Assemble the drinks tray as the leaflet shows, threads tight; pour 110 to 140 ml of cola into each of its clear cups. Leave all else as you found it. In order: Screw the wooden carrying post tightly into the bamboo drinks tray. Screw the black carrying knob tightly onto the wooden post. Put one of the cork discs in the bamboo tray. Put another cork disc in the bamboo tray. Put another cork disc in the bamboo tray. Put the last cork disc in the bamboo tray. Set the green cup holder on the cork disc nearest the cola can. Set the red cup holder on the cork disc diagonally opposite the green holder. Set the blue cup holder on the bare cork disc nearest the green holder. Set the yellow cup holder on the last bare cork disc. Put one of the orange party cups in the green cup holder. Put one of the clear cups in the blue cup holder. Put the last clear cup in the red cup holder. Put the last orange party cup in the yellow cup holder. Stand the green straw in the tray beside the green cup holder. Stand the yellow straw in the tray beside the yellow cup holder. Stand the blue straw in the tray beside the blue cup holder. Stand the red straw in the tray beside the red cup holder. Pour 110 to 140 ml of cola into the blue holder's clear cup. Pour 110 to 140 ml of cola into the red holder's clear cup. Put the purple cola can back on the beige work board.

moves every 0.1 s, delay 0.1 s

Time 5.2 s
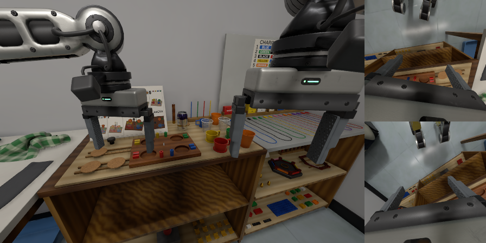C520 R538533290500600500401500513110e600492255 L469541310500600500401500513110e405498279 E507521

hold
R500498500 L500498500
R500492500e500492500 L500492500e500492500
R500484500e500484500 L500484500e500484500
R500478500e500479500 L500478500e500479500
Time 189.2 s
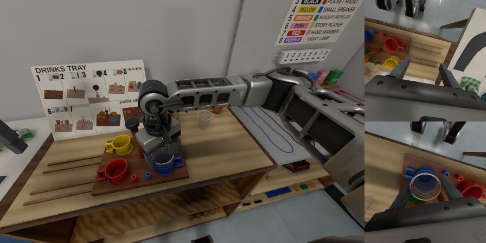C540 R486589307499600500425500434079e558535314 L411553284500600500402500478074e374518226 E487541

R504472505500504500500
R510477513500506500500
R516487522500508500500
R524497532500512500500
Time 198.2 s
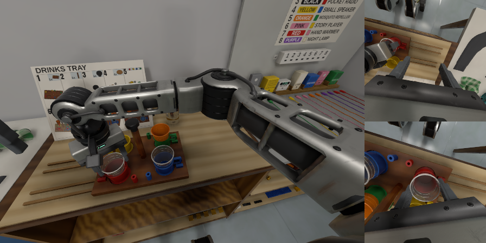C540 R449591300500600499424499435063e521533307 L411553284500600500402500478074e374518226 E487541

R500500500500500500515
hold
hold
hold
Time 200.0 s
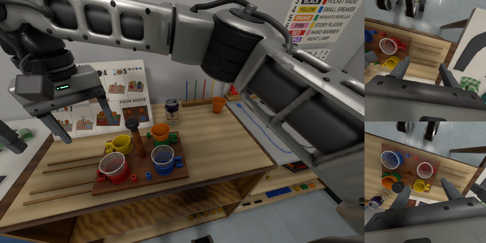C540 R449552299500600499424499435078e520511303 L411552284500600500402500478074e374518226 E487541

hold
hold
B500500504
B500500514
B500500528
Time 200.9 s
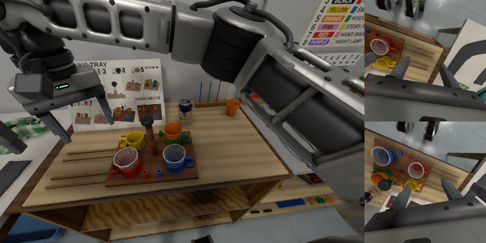C540 R449553300500600499424499435078e520511303 L411553284500600500402500478074e374518226 E487541

L500500499 B500500572
B500500572
B500500568
B500500561
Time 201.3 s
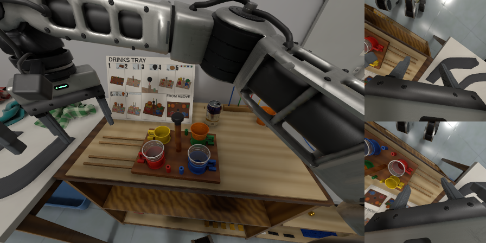C540 R449553299500600499424499435078e520511303 L411553283500600500402500478074e374518225 E487541

B500500552
L500500501 B500500540
B500500527
L501500501 B500500512
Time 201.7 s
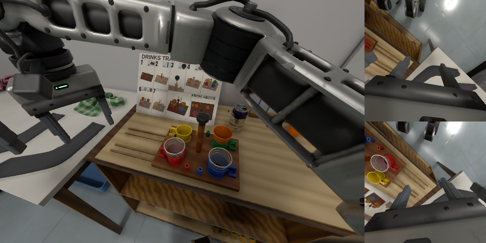C540 R449553299500600499424499435078e520511303 L411553284500600500402500478074e374518226 E487541

R501500501 L501500501
hold
hold
hold
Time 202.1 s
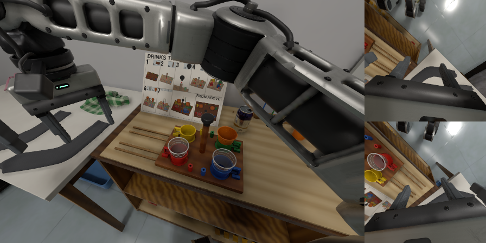C540 R449553300500600499424499435078e520511303 L411553284500600500402500478074e374518226 E487541

R507500502500501500504
R517500504500502500500
R532500508500504500500
R544500511500506500500
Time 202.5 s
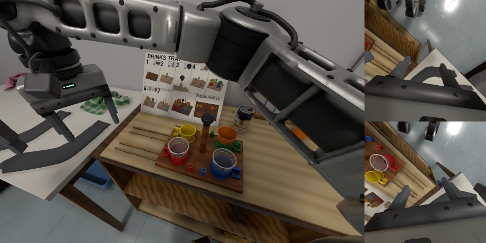C540 R453553300499600499423499436082e524511305 L411553284500600500402500478074e374518226 E487541

R552500513500508500500
R556500514500509499500
R558500515499510499500
R558500515499511500500
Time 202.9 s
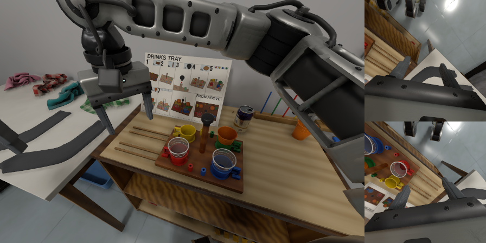C540 R474553306499600500417499445082e545512311 L411553284500600500402500478074e374518226 E487541

R558500515500512500500
R557500514500513499500e555502493
R557500514500514499500
R558499515500514499500
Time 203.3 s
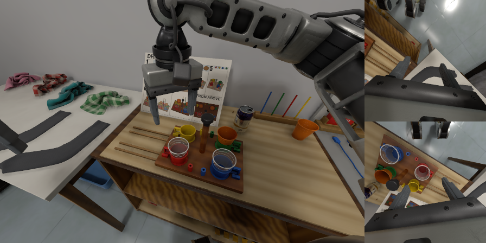C540 R499553312499600500408499461082e570514311 L411553284500600500402500478074e374518226 E487541

R558500515499514499500
R557500514499515499500
R557500514500515499500
R557500515500515499500
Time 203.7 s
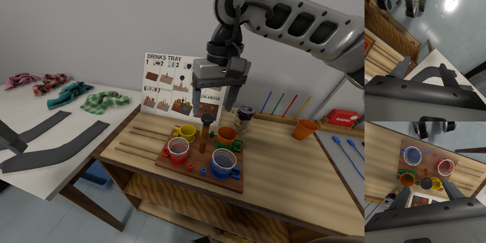C540 R525553318499600499402499482082e593517303 L411553284500600500402500478074e374518226 E487541

R557500515500515500500e536507471
R557500515500515499500e533506470
R557500514500516499500e527507472
R556499515500516499500e523508474
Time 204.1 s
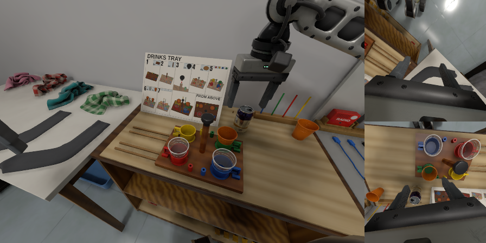C540 R550553325499600500400499505082e609521290 L411553284500600500402500478074e374518226 E487541

R556500515500515499500e519507476
R557500514500515499500e516504477
R557500514501515500500
R557500515501515500500
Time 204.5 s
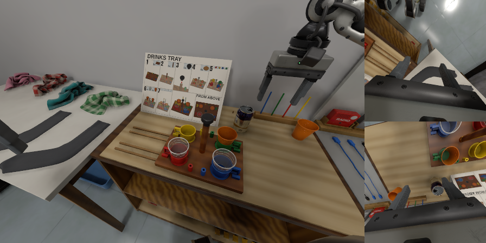C540 R575553331499600499404500528082e618524279 L411553284500600500402500478074e374518226 E487541

R557500515500515499500
R557500515500514499500
R556501515500513499500
R556503515500513499500
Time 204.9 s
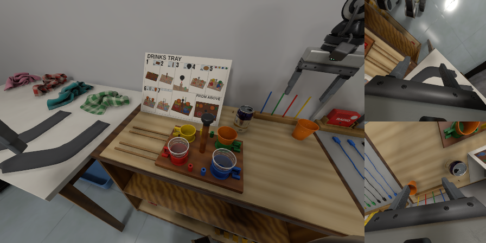C540 R600552337499600500413499549082e621525274 L411552284500600500402500478074e374518226 E487541

R553512515501512499500
R548524514501511499500
R537538510500510499500
R525549508500510499500
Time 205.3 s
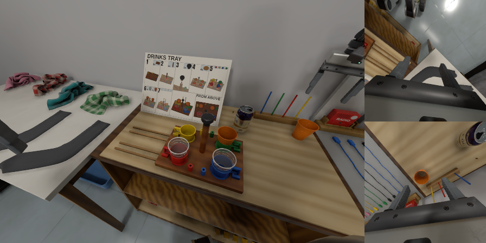C540 R624558343499600500423499564082e621526275 L411552284500600500402500478074e374518226 E487541

R513552505501509499500
R504549502501507499500
R500537501501504500500
R499523501500502500500
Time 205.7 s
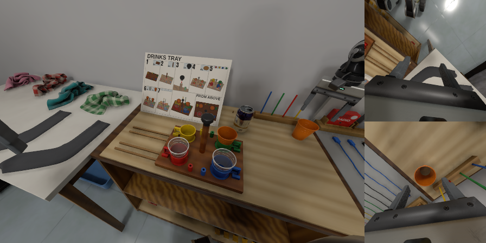C540 R631579345500600500433500574082e621530274 L411552284500600500402500478074e374518226 E487541

R499511500
hold
hold
hold
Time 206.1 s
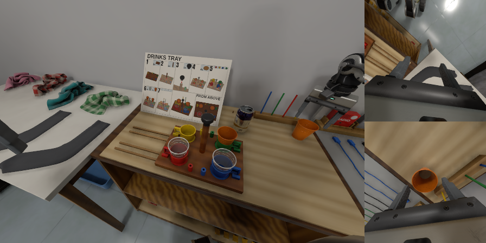C540 R631586345500600500434500575082e622532274 L411552284500600500402500478074e374518226 E487541

hold
R500504500
R500509499
R500515499500501500500
R500519499
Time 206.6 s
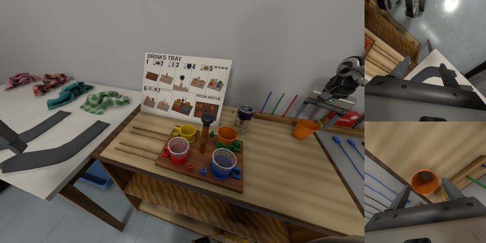C540 R631588345500600500434500575082e622532273 L411552284500600500402500478074e374518226 E487541

R499516499
R500511500
R500505500
hold
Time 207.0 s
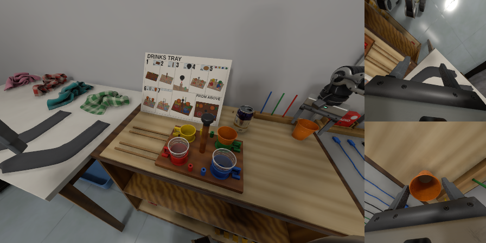C540 R631595345500600500435500576082e622533273 L411552284500600500402500478074e374518226 E487541

hold
R500500500500500500497
R500500500500500500496
hold
R500500500500500500497
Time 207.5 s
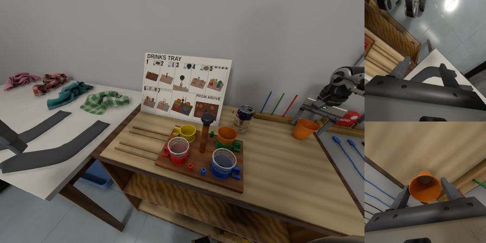C540 R631595345500600500435500576078e622533273 L411552284500600500402500478074e374518226 E487541

hold
R500500500500500500497
hold
R500500500500500500497
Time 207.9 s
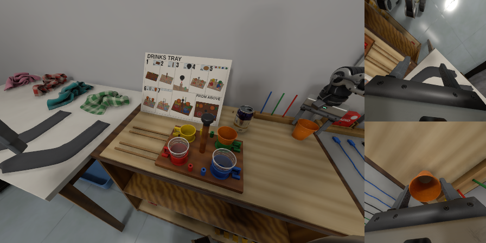C540 R631595345500600500435500576072e622533273 L411552284500600500402500478074e374518226 E487541

hold
R500500500500500500497
hold
R500500500500500500497
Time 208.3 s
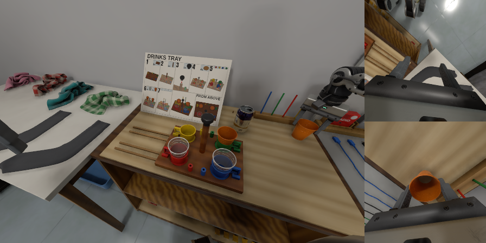C540 R631595345500600500435500576066e622533273 L411552284500600500402500478074e374518226 E487541

hold
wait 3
R500492500
R500483500500499500497
R498470500500497500496
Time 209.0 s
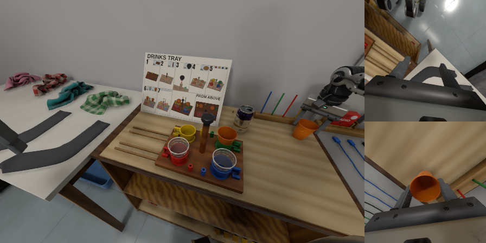C540 R630594344500600500435500576064e622533273 L411552284500600500402500478074e374518226 E487541

R495459499500496500509
R485454497500495500497e501489497 Le500500500
R473456495500493500509
R460467493500492500500
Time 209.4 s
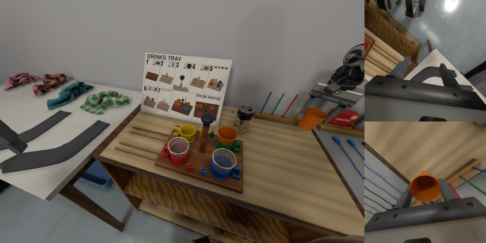C540 R627577344500600500430500572063e622530272 L411553284500600500402500478074e374518226 E487541

R451480492499492500500
R446490491499491500500
R444497491499490501500
R443500491500490501500
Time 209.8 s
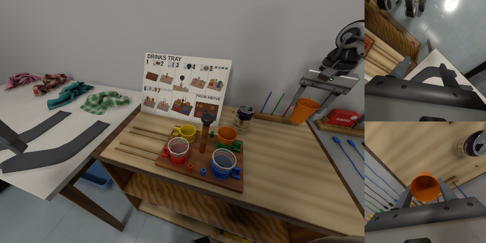C540 R607567341501600500422500562063e622528272 L411553284500600500402500478074e374518226 E487541

R443501492500490501500
R443501494499490501500
R443501495499489501500e486493522
R443501497500489500500e485493523
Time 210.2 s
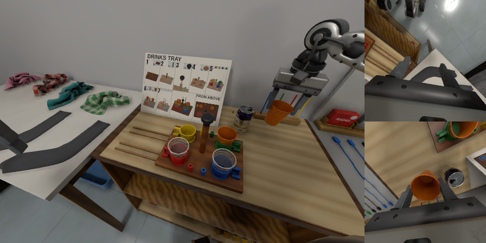C540 R583567337500600500413500550063e619528277 L411553284500600500402500478074e374518226 E487541

R443500498500489500500
R443501500500489501500
R443500502500490501500
R444500503500490500500
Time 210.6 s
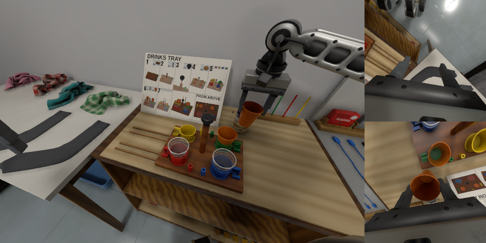C540 R558567336500600500406500534063e611526289 L411553284500600500402500478074e374518226 E487541

R444500504500491500500
R444500506500491501500
R444500507500491501500e458494525
R445502506501492500500
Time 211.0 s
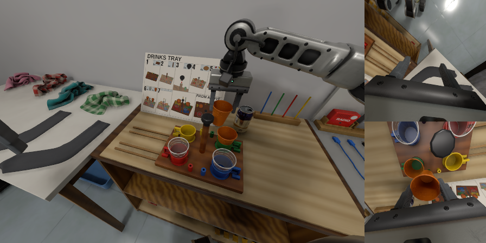C540 R533567338500600500402500521063e594524303 L411553284500600500402500478074e374518226 E487541

R448505506501493500500
R460515505500495501500
R473524503500496501500
R486524502500497500500
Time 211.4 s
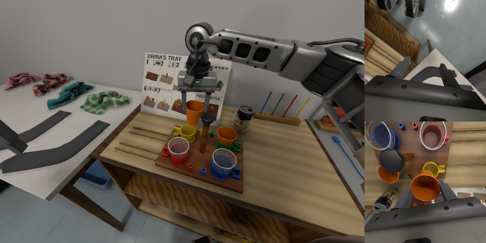C540 R511570341500600500401500510063e576524311 L411553284500600500402500478074e374518226 E487541

R495518501500498500500
R499509500
hold
hold
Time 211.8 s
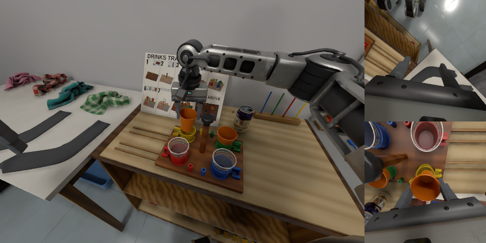C540 R507578341500600500400500507063e573527312 L411553284500600500402500478074e374518226 E487541

hold
hold
R500506500501500500500
R501513500502500499500
R501519500
